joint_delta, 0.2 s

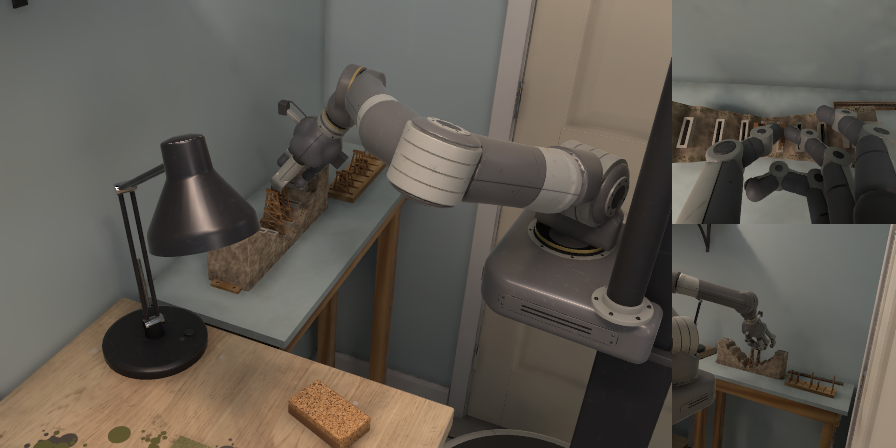R joints -75 69 -94 128 84 73 0, 625 59 986, 59 3 -80, 9 -100 3, 1, tips 0 -14 176, 30 51 178, 0 10 177, -30 -25 119. Torso joints 736. Base. Camera -121 1131 1686, 43 -74 -52, -86 -51 3

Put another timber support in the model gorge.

R500500500500500500500512t500493499i500501500m500506499r500500500 B500500500
